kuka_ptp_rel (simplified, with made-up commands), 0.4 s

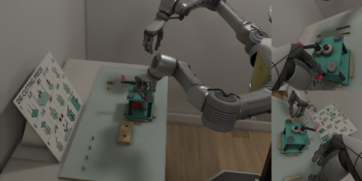R joints 92 81 -71 121 101 -55 14, 593 -205 233, 0 0 -100, 65 76 0, 29, tips 15 28 134, 26 74 135, 7 74 135, -11 44 71. L joints 86 68 -76 124 81 -51 31, 601 115 155, 0 0 -100, -65 76 0, 9, tips 16 -37 135, 26 -63 135, 6 -61 135, -11 -47 60. Torso joints 586. Base. Camera 562 1414 958, 6 -86 -51, -99 -10 5

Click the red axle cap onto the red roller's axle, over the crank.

R: PTP_REL {A1 0.03, A2 0.06, A3 0.02, A4 0.10, A5 -0.02, A6 0.00, A7 0.06}
R: GRIP(29.6)
L: PTP_REL {A1 5.35, A2 -9.69, A3 1.56, A4 -8.48, A5 2.57, A6 -4.32, A7 1.65}
L: GRIP(0.0)
